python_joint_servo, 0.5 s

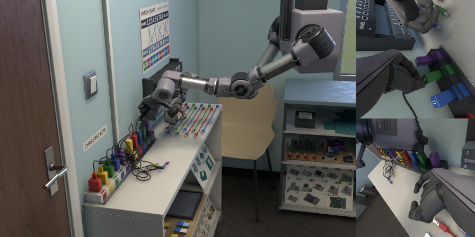R joints 28 -9 79 39 -84 25, 576 -12 91, -35 79 -50, 92 19 -35, 10, tips 16 29 109, 22 64 109, 5 43 74, -11 40 66, -27 38 59. L joints 51 -16 47 20 -62 -105, 745 22 117, 66 5 -75, 7 99 13, 0, tips 22 -34 126, 21 -48 119, 5 -44 114, -11 -33 67, -26 -32 61. Torso joints 457. Base. Camera 672 1863 785, -5 -94 -34, -100 6 -3
right.servo_j([0.493, -0.165, 1.376, 0.675, -1.473, 0.442])
right.gripper.move(0.010)
right.move_thumb(0.016, 0.029, 0.109)
right.move_index(0.022, 0.064, 0.109)
right.move_middle(0.005, 0.043, 0.074)
right.move_ring(-0.011, 0.040, 0.066)
right.move_little(-0.027, 0.038, 0.059)
left.servo_j([0.893, -0.285, 0.828, 0.353, -1.090, -1.829])
left.gripper.move(0.000)
left.move_thumb(0.022, -0.034, 0.126)
left.move_index(0.021, -0.048, 0.119)
left.move_middle(0.005, -0.044, 0.114)
left.move_ring(-0.011, -0.033, 0.067)
left.move_little(-0.026, -0.032, 0.061)
torso.move(0.457)
base.move(0.000, 0.000, 0.000)

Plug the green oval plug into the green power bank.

right.servo_j([0.491, -0.165, 1.378, 0.675, -1.474, 0.442])
right.move_thumb(0.016, 0.029, 0.108)
right.move_ring(-0.011, 0.040, 0.065)
left.servo_j([0.889, -0.284, 0.827, 0.352, -1.090, -1.830])
left.move_thumb(0.026, -0.075, 0.103)
left.move_index(0.019, -0.031, 0.109)
left.move_middle(0.005, -0.043, 0.114)
left.move_little(-0.026, -0.033, 0.060)
